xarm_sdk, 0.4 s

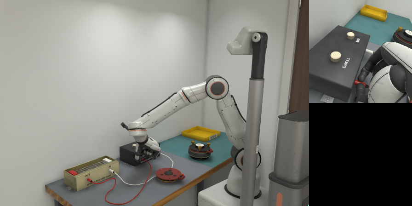R 533 259 885, 37 4 -93, 13 -99 1, 0, tips 22 52 155, 26 77 158, 10 64 89, -14 62 79, -31 60 72. Camera -605 1065 1489, 77 -60 -20, -62 -79 1
arm.set_servo_cartesian([533.4, 259.3, 885.3, 179.6, -22.0, 7.6])
arm.set_gripper_position(0)
arm.move_thumb(21.8, 51.9, 155.2)
arm.move_index(26.0, 77.1, 158.0)
arm.move_middle(9.5, 63.8, 88.5)
arm.move_ring(-14.1, 61.8, 79.4)
arm.move_little(-31.5, 59.8, 72.1)

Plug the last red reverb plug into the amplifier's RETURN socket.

arm.set_servo_cartesian([531.9, 258.3, 885.5, 179.6, -21.9, 7.7])
arm.set_gripper_position(3)
arm.move_thumb(26.0, 66.8, 147.7)
arm.move_index(29.2, 61.9, 148.5)
arm.move_middle(9.5, 64.8, 88.5)
arm.move_ring(-14.2, 61.8, 79.3)
arm.move_little(-31.5, 59.8, 71.1)
